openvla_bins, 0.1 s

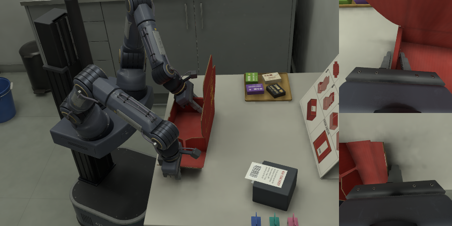R 28 213 1436, 19 66 73, -18 75 -63, 0. L 126 -25 1709, 67 55 49, -9 72 -69, 25. Base. Camera 1885, -10 -79 -61

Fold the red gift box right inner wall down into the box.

130 123 135 139 128 125 1 128 128 128 128 128 128 58 128 128 128
